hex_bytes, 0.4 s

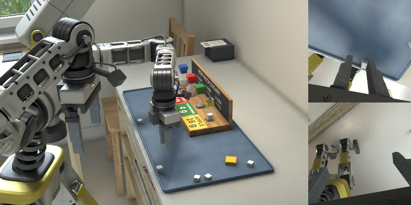R -165 448 777, 0 100 0, -16 0 -99, 110. L -3 688 1109, 0 100 0, 40 0 -91, 25. Base. Camera 1624, -3 45 89, 100 6 0

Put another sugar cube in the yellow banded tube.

8008008008008008000006808F0A588038067F0C58800800800
